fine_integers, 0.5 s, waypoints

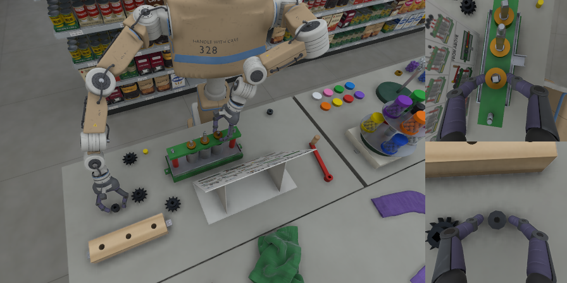R 546 -531 18, 47 4 -88, 9 -100 0, 45, tips 0 -31 146, 0 31 147. L 371 -73 169, 15 -38 -91, -94 -35 0, 32, tips 0 24 146, 0 -25 146. Base. Camera 885 -230 944, -52 14 -84, 20 98 3
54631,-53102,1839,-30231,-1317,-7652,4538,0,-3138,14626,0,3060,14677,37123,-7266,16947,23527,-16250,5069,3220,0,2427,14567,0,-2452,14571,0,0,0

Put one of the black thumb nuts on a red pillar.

54610,-53192,1885,-30235,-1316,-7652,2185,0,-1938,14626,0,1860,14677,37121,-7181,16666,23555,-16266,5028,1843,0,2328,14567,0,-2352,14571,1,7,2
